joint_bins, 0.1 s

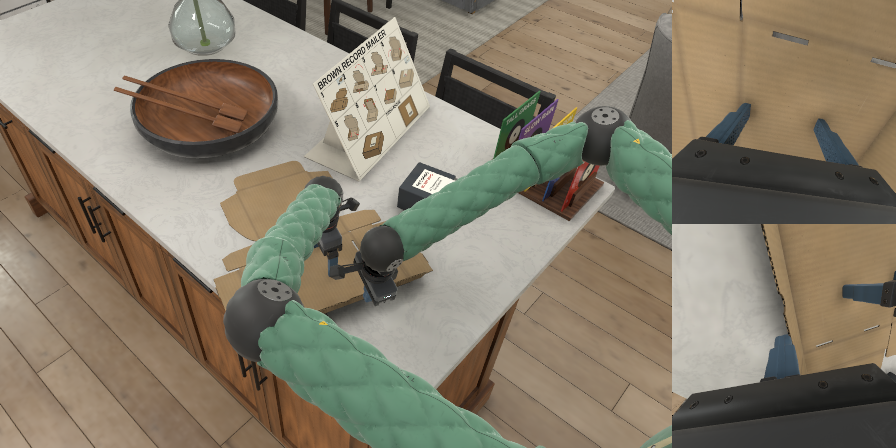R joints 90 17 -103 101 75 -78 8, 742 102 977, 20 -4 -98, 96 -20 20, 0. L joints 96 22 -118 75 102 -66 -53, 925 98 930, 0 0 -100, -98 20 0, 89. Torso joints 756. Base. Camera 141 614 2049, 56 -39 -73, -58 -82 0

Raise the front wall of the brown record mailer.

130 127 124 130 115 127 136 1 128 128 128 128 128 128 128 209 128 128 128 128
